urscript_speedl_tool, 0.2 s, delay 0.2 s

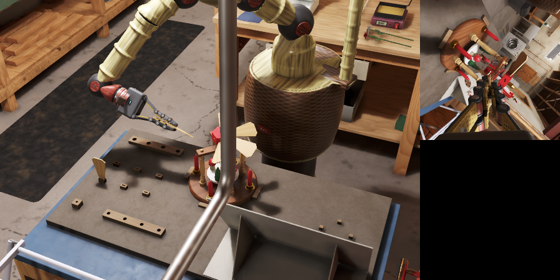R -152 1031 1389, 86 31 -41, 50 -72 49, 2. Base. Camera 1245, -2 62 79, 100 3 0

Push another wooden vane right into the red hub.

speedl(in_tool([0.003, 0.061, 0.092, -0.22, -0.59, 0.37]), a=5)
rq_move(255)
set_base([0.000, 0.000, 0.00])
